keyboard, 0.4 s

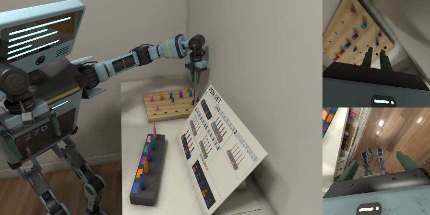R -385 424 488, 0 100 0, -62 0 -79, 110. L 162 524 1065, -1 100 -1, 70 0 -72, 22. Base. Camera 1489, -2 54 84, 100 4 0

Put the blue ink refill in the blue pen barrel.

L> d1 f5 w2
